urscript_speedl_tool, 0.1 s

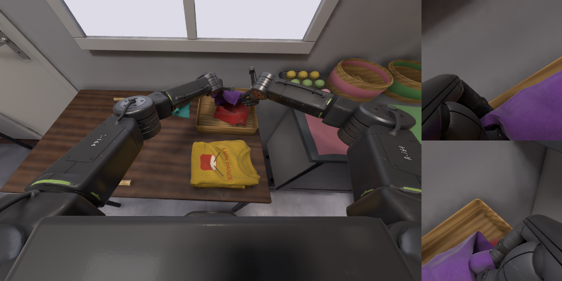R 155 471 538, -59 70 40, 79 42 44, 0, tips 12 31 106, 17 42 105, 3 41 107, -10 38 103, -23 40 91. L 53 490 589, 22 96 18, -3 19 -98, 0, tips 15 -31 104, 19 -44 106, 4 -43 106, -11 -39 102, -23 -40 92. Base. Head 0 58. Camera 1335, 0 85 53, 100 0 0

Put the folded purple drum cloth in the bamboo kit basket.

speedl(in_tool([-0.005, -0.001, -0.003, -0.02, -0.03, 0.01]), a=5) # right
rq_move(255) # right
set_thumb([0.000, 0.000, 0.000]) # right
set_index([0.000, 0.000, 0.000]) # right
set_middle([0.000, 0.000, 0.000]) # right
set_ring([0.000, 0.000, 0.000]) # right
set_little([0.000, 0.000, 0.000]) # right
speedl(in_tool([0.001, 0.009, 0.001, 0.00, 0.00, 0.00]), a=5) # left
rq_move(255) # left
set_thumb([0.000, 0.000, 0.000]) # left
set_index([0.000, 0.000, 0.000]) # left
set_middle([0.000, 0.000, 0.000]) # left
set_ring([0.000, 0.000, 0.000]) # left
set_little([0.000, 0.000, 0.000]) # left
set_base([0.000, 0.000, 0.00])
set_head([0.00, 0.00])
